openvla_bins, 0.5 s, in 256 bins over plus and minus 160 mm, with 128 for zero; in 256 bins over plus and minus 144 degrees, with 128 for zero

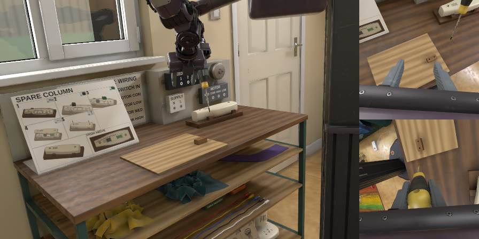R 97 -186 1330, 15 97 -18, -43 23 88, 33. L 13 -130 1084, -6 56 82, 98 -12 16, 55. Base. Camera 1182, -8 -96 -26

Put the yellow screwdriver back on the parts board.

80 159 38 112 93 138 1 128 128 128 128 128 128 126 128 128 128
